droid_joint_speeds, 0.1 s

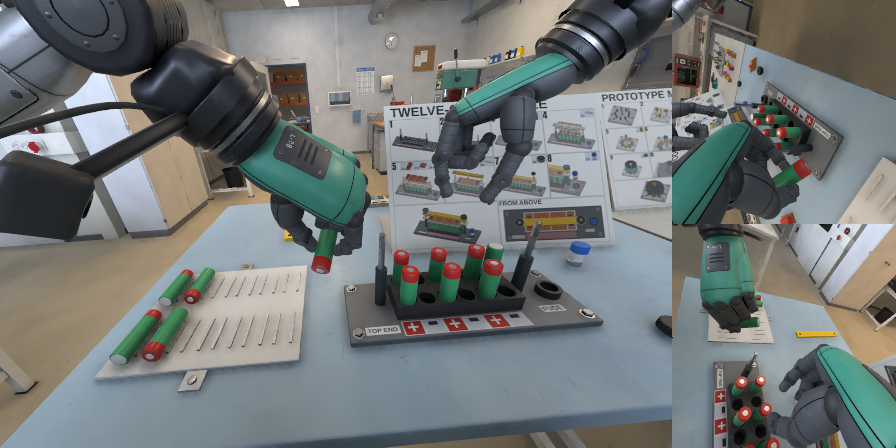R joints 129 42 -72 83 120 -86 -12, 557 -97 174, -15 10 -98, 41 91 3, 15, tips 15 26 124, 15 68 126, 7 43 74, -10 41 66, -21 39 60. L joints 130 50 -71 119 102 -76 -29, 495 65 130, 51 12 -85, 2 99 15, 6, tips 15 -32 124, 15 -62 125, 7 -45 63, -10 -42 56, -22 -41 51. Torso joints 75. Base. Head 9 4. Camera 268 13 268, 89 15 -44, 14 -99 -6

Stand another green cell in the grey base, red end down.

[-0.10, -0.34, 0.13, -0.52, 0.47, -0.28, -0.25, 0.85, 0.000, 0.000, 0.000, 0.000, 0.000, 0.000, 0.000, 0.000, 0.000, 0.000, 0.000, 0.000, 0.000, 0.000, 0.000, 0.29, -0.53, -0.03, 0.02, -0.32, 0.03, 0.20, 1.00, 0.000, 0.000, 0.000, 0.000, 0.000, 0.000, 0.000, 0.000, 0.000, 0.000, 0.000, 0.000, 0.000, 0.000, 0.000, -0.004, 0.000, 0.000, 0.00, 0.00, 0.00]
